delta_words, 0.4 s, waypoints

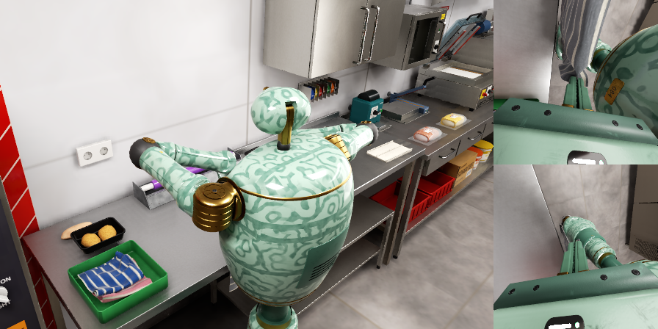R 223 877 1406, 17 97 -20, 65 -26 -71, 1. L -20 874 1190, 18 96 -20, 65 -26 -71, 2. Base. Camera 1105, 1 48 88, 100 -3 0

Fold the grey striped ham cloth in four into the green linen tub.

R left 8 down 7 away 10 tipaway 2 tipleft 2 close 1 L left 8 down 8 away 10 tipaway 2 tipleft 2 close 2
